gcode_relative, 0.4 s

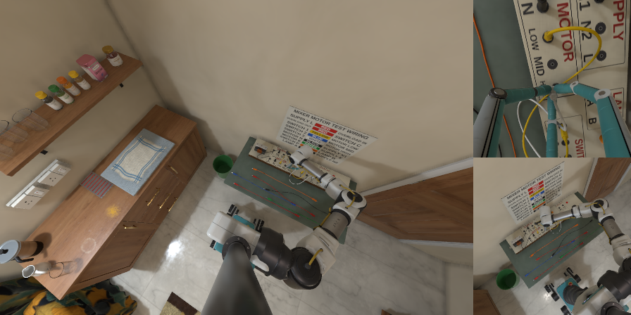R 625 -142 834, 6 0 -100, 77 -64 4, 5, tips 0 -7 199, 8 5 199, -9 5 199. Base. Camera 31 21 1992, 37 20 -91, 46 -89 0

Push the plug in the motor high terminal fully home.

G91 G1 X4.1 Y-7.5 Z0.1 A0.0 B0.0 C0.0 S19.3
